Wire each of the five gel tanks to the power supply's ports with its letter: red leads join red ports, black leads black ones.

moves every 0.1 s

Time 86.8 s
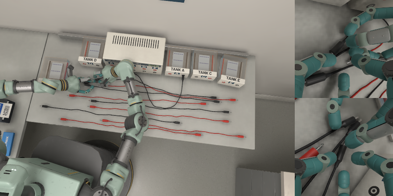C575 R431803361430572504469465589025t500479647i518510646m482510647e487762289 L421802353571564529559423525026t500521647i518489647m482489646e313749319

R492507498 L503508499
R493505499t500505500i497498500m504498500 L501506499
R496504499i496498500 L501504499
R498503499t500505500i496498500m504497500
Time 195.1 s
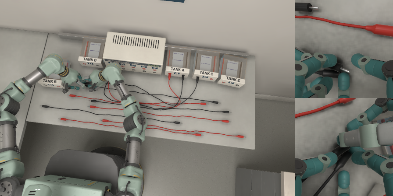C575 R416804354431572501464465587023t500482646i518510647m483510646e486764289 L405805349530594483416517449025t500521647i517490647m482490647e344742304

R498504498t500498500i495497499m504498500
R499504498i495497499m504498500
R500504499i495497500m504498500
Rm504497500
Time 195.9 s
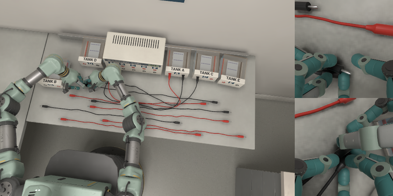C575 R415805354431572500465465587011t500484645i508505647m487507647e485764289 L405805349530594483416517449024t500521647i517490647m483490646e344742304

Rt500502500m509495496
Ri493496496m509495496 Lm498498501
Rt500503499i493495495m509495495
R501502499i492495495m510494495 L500497497
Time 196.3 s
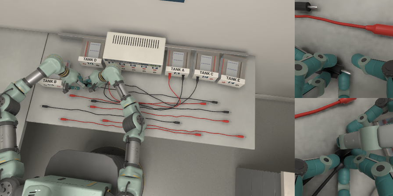C575 R415805354431572500465465587008t500485644i507505646m490506646e485764289 L405805349530594483416517449025t500521647i517490647m483490646e344742304

R506496499500501500500t500504498i490494494m511494494 L495482492m498498501
R511488500501502500500t500505498m512493493 L490464484
R517478500502506501500t500506498i488493493m513492493 L487447474
R519469499502509502500t500507497i488493492m514492491 L486437464m501500500
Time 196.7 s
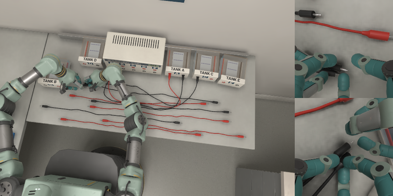C575 R417803355431572502466465587007t500484645i506503645m490505646e488764289 L403798346530594483416517449026t500521647i517490647m481489647e339738303

R518463498503512503500t500505498i492496495m510495494 L487434456m501501500
R516461498503513504500 L487433453
R512460499503514504500 L487434453
R508459500503514504500 L485434456
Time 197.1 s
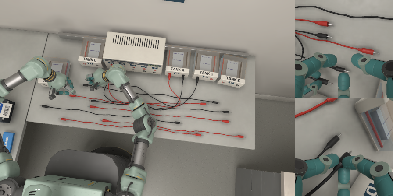C575 R422794355430570511477462590006t500484645i506503645m491505646e499765287 L400781335530594484416518449025t500521647i517490647m482489647e327726298

R505458501503514504500 L481434466
R504458501503514504500 L478440480
R504460503503514504500 L479466507
R504466505503514504500 L484496533
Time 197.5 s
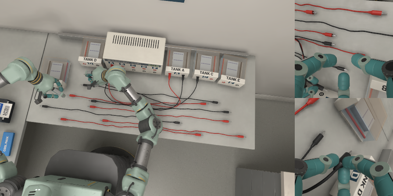C575 R423780356430566525494458591006t500483645i506503645m491505646e505762287 L393760326530594484416518449025t500521647i517490647m482490647e321715293

R504485507503514504500 L491524551
R504506507503514504500 L496540558
R503521504502514504500 L499545556
R502524501503513503500 L500543550
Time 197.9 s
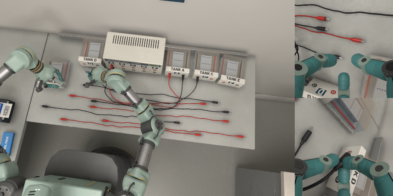C575 R424778359431563536507456590006t500483645i506503645m491505646e507765285 L391767340530594482416517449025t500521647i517490647m482490647e328721298

R501517499502510502500 L501531534
Rm508494495 L501518519
hold
hold
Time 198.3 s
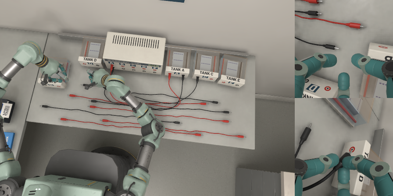C575 R425783359434561544517455588006t500483645i506503645m491505646e507770282 L391777351530594482416517449025t500521647i517490647m482490647e334726302

hold
hold
hold
hold
R501498499
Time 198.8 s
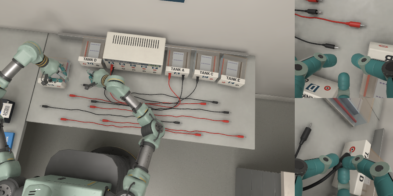C575 R425784359434561544517455588006t500483645i506503645m491505646e507770282 L391778351530594483416517449025t500521647i517490647m482490647e334726302

hold
hold
R501499499 B498502496
B491507483
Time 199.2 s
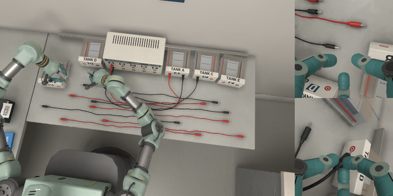C575 R425784359435561545518455588006t500483645i506503645m491505646e507770282 L391778351529594483416517449025t500521647i517490647m482490647e334726302

B481515465
B472523449
B467529437
B464532431
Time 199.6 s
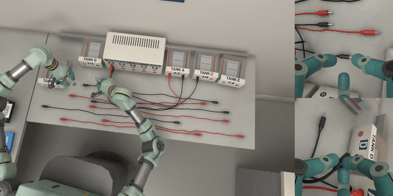C575 R438783347442561554531455584006t500483645i506503644m491505646e507770262 L403777344527594479409517463025t500521647i517490647m482490647e338726304

Ri494496496 B464532432
B467528439
B474522450
B483514466
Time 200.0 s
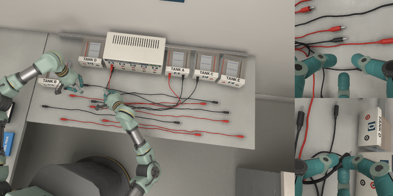C575 R448783333452561563544455578006t500483645i506502644m491505646e503770236 L413777335523594475404517478025t500521647i517490647m482490647e344726307

B493507484
hold
hold
hold
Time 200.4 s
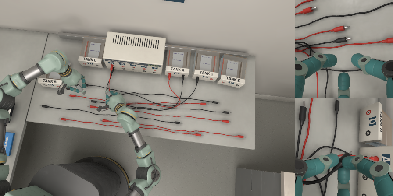C575 R450784332452561563545455577006t500483645i506502644m491505646e502770232 L415778336522594474404517479025t500521647i517490647m482490647e346726307

hold
hold
hold
hold
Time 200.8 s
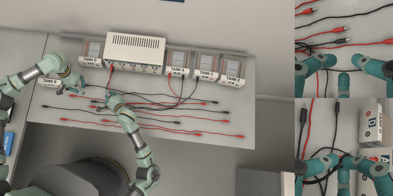C575 R449784332453561563545455577006t500483645i506502644m491505646e502770232 L414777335522594474404517479025t500521647i517490647m482490647e345726307

R501499500
hold
hold
hold
R510493505502508501500
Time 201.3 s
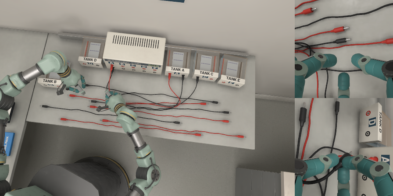C575 R450784332453561563545455577006t500483645i506502644m491505646e502770232 L415778335522594474404517479025t500521647i517490647m482490647e345726307

R520488513504516503500
R532488522506522504500
R538492527507525504500
R541500529508526504500
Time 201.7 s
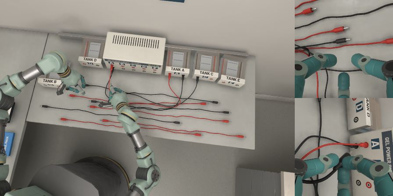C575 R457781338463557574559453566006t500483645i506502644m491505646e501771232 L415778335522594474404517479025t500521647i517490647m482490647e345726307

R542508530508527504500
R541517529508527504500t500508497i493496496m510494495
R539525528508527504500t500509496i491495495m511493494
R533533527508527504500t500510495i490494493m512492492
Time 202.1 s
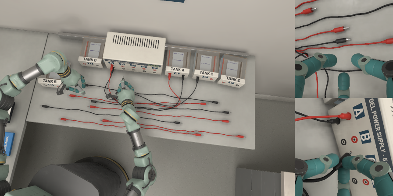C575 R470785348483549585577452543006t500484645i506502645m491505646e496776232 L415778335522594474404517479025t500521647i517490647m482490647e345726307

R528538526508527504500
R519541526507525504500
R512539524506521503500
R505529517504514502500
